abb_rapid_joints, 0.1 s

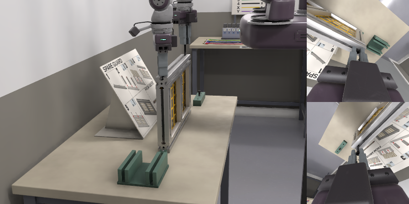R joints 1 36 -7 133 -1 19 -143, 379 -196 313, -1 0 -100, 61 79 -1, 12. L joints 3 22 32 109 0 17 -165, 383 205 272, 0 0 -100, -31 95 0, 12. Torso joints 957. Base. Camera 99 1432 537, 24 -93 -28, -97 -24 -3
T_ROB_R: MoveAbsJ [1.0,35.6,-7.4,133.0,-0.6,19.1,-142.8], vmax, fine, tool0;
T_ROB_R: g_MoveTo 12.2;
T_ROB_L: MoveAbsJ [3.0,21.8,31.7,109.2,0.1,17.3,-165.0], vmax, fine, tool0;
T_ROB_L: g_MoveTo 12.1;
Set_torso [956.9];
Set_base [0.0,0.0,0.0];

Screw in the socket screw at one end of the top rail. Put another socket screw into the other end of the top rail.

T_ROB_R: MoveAbsJ [0.9,36.3,-7.1,132.8,-0.7,18.1,-142.6], vmax, fine, tool0;
T_ROB_R: g_MoveTo 0.3;
T_ROB_L: MoveAbsJ [3.0,21.8,31.7,109.2,-0.1,17.3,-164.8], vmax, fine, tool0;
T_ROB_L: g_MoveTo 0.0;
Set_base [0.1,0.0,0.0];
